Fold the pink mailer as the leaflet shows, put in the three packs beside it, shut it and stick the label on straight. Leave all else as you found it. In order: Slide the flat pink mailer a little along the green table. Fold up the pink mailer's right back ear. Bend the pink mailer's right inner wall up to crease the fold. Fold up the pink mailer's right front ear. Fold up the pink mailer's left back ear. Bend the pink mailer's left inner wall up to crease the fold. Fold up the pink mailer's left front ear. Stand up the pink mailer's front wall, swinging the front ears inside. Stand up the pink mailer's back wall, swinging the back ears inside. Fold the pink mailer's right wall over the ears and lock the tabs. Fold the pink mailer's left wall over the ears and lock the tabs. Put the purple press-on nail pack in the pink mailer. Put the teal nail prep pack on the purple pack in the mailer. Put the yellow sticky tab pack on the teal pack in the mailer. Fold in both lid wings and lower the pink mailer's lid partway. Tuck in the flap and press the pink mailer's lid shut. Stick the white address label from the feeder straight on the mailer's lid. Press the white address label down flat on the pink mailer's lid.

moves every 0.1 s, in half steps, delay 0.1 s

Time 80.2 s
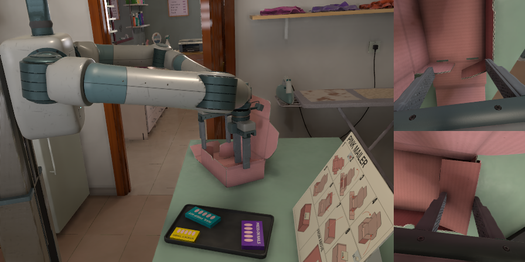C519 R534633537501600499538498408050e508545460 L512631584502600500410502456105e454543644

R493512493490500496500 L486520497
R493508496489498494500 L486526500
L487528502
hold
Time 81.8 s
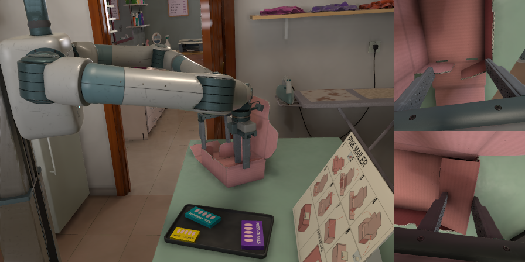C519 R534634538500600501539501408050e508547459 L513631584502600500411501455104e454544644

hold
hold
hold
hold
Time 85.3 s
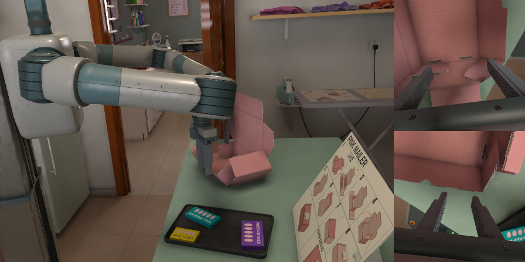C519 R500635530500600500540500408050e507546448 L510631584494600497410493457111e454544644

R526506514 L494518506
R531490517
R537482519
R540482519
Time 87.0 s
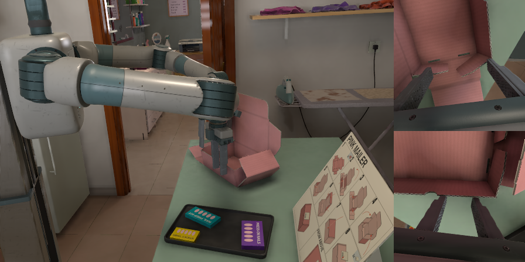C519 R513638536500600500541500409050e507549454 L510631584492600496412491454111e455544643

L499524501503496494500
L497524503506498491500
L499524504507500490500
hold
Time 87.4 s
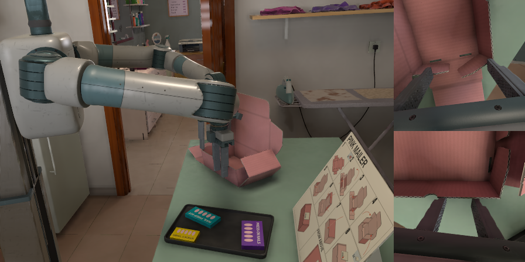C519 R514640536500600500540500408050e507550455 L511632583498600498413497452111e454544643

hold
hold
hold
hold
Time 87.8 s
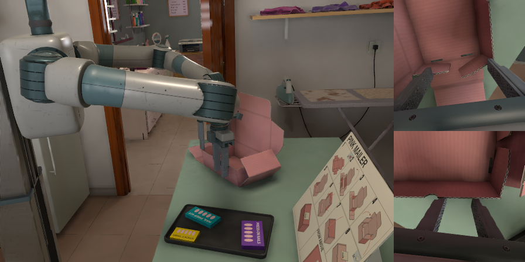C519 R514640536500600500540500408050e507550455 L511632583499600499412499452112e454544644

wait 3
L499522504
L500524506503500497492
L501524507
L504524507
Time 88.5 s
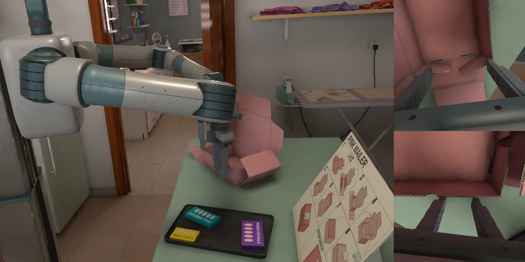C519 R514640536500600500540500408050e507550455 L511632583499600499412499452104e454544644

hold
hold
R500500500
hold
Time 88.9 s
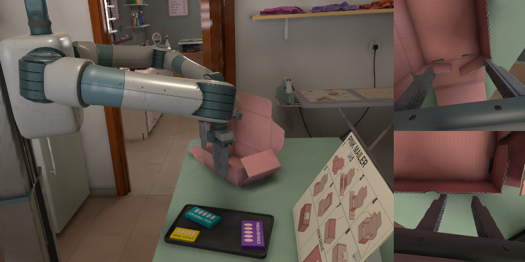C519 R514640536500600500540500408050e507550455 L512632584500600499412500452103e454544643

hold
L499526504
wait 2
R511488483500498500500e501484484
R524476462500494500516
R539462435500490500500
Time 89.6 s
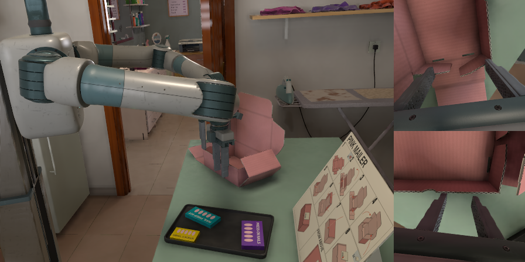C519 R515639535500600500540500408050e507549454 L512632584500600499412500452103e454544643

R549454416500488500500
R556446406500488500500
R560444408500488500500
R571448424500488500500e490464442
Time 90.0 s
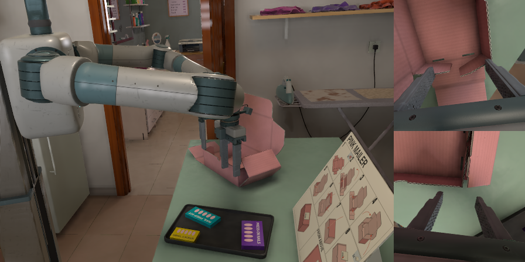C519 R523631520500600500547500412066e506543441 L512632584500600499412500452103e454544643

R587456448500490500500e497470477
R600472492e507484524
R606488529e516496566
R601500554501498501500 Le503512494
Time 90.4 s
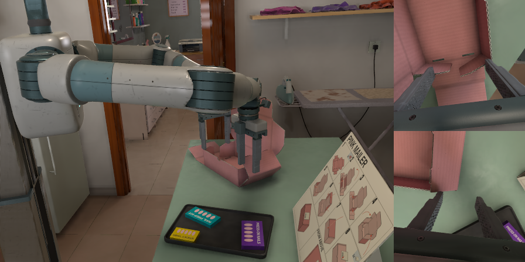C519 R539624512499600501551501414066e505538435 L512632584500600499412500452103e454544643

R588508559506498503500
R551520550514500508500
R515534542526500514500
R489536537533500518500
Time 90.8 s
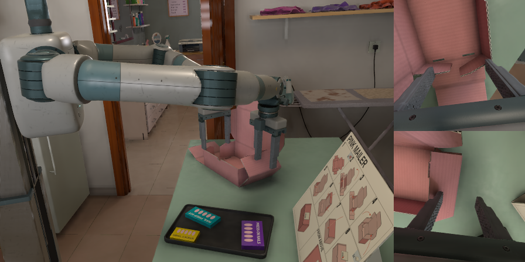C519 R552626521495600506552507415066e508540449 L512632584500600499412500452103e455543643

R481532537537500519500
R478524540533502518500
R474518544527502515497
R471508547
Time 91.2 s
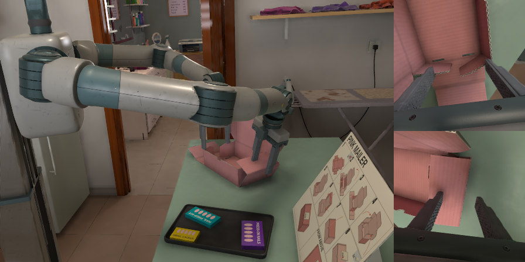C519 R549631528484595526549531419066e506549446 L512632584500600499412500452103e454543643

R469502548503500503495
R472502546490500493500
R473506541479500487500
R482514530470500482500
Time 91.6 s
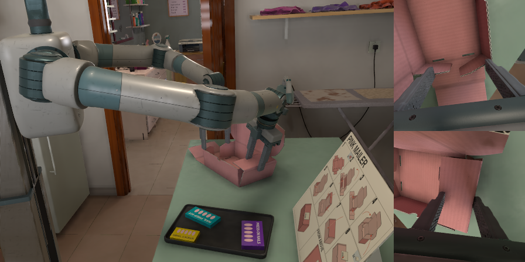C519 R544632536484595527549531419058e506552449 L512632584500600499412500452103e454543643

R490520518466500481495e509474568
R496524507466500478500e508476566
R501522501469500480500e505482564
R501516499479500487500
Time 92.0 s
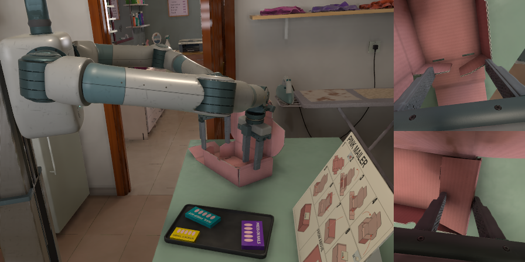C519 R542635539496600507552508415053e508547459 L512632584500600499412500452103e455544643

hold
R500502500497500497500
hold
hold
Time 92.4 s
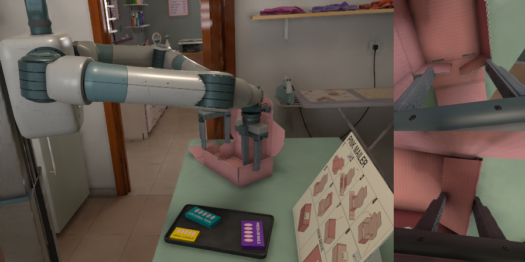C519 R542636539500600500552500414053e508546464 L512632584500600499412500452103e455544643

R503512497496500499500
R507522493491500494493
R508534491487498493500
R508536489486500492487
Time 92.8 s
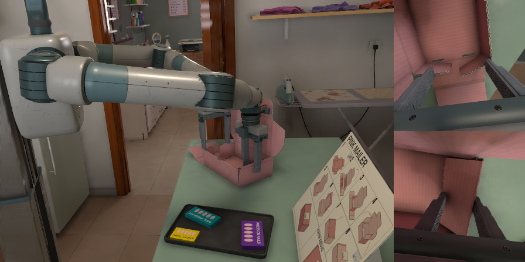C519 R543639538502600497552497415046e508547465 L512632584500600499412500452103e454544643

R510538487484500490500
R508534486484500490495
R507520490489500492497
R504508493494500497473
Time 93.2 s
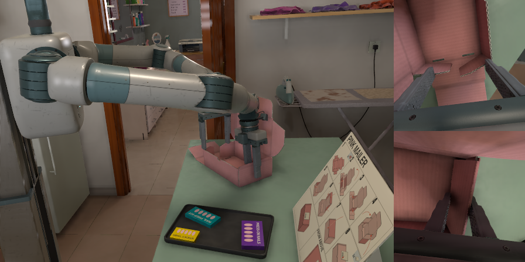C519 R544645536507599488552486416035e507549470 L512632584500600499412500452103e454544643

R503500497506500503500
R501500499513498507500
R501508496510500507500
R503508494504500504500
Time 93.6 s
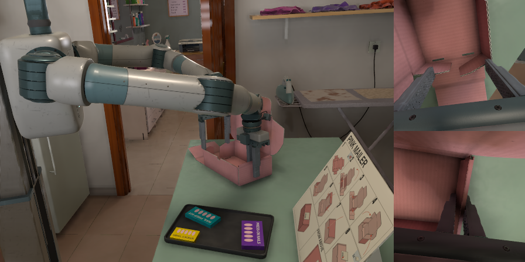C519 R545644535503600496552495415013e507550467 L512632584500600500412500452103e454544643

R501504496500500500500
R503500497
hold
R501498499494500497497
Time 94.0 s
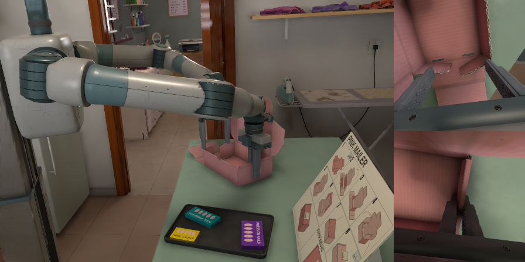C519 R545645535501600499552499415009e507551464 L512632584500600499412500452103e454544643

R501500499
hold
hold
hold
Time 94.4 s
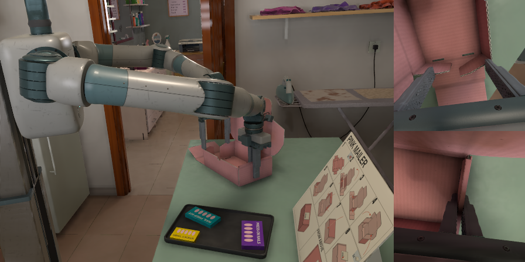C519 R545645535501600498552498415008e507551464 L512632584500600499412500452103e454544643

hold
R503504494487500493500e500490525
R504506493477500486500
R504510490469500480500
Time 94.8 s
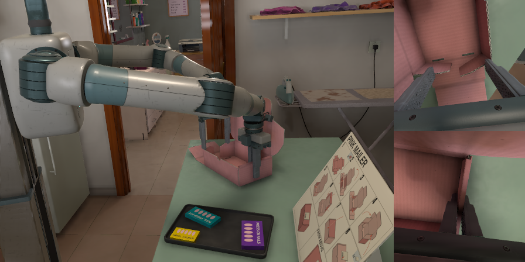C519 R545644535502600497552496415009e507550465 L512632584500600499412500452103e454544643

R506514489463500478500
R507518487459500476497
R508520486454500472500
R508520486450500471495
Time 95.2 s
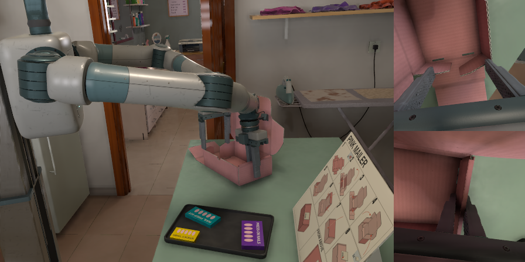C519 R545644534509599486551483416015e507548470 L512632584500600500412500452103e455544643

R508518486450500471495
R507516487456500474495
R506516489464500479495
hold
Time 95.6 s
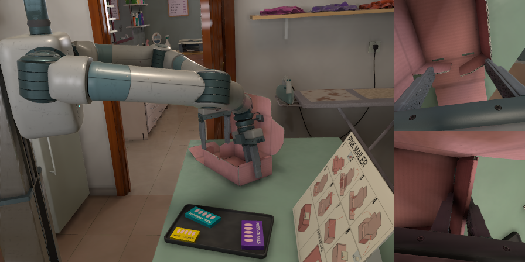C519 R546644534517595474549469419024e507548478 L512632584500600500412500452103e455544643

R504516490473500485495
hold
R503512491476500487511
R501510493480500489500
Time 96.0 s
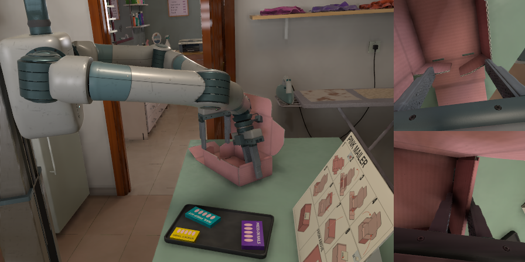C519 R546645533519594471549465420037e507548479 L512632584500600499412500452103e455544643

R499498499491500494500
R499490501506500503500
R497484506513500510500e505486477
R497484506511500508500
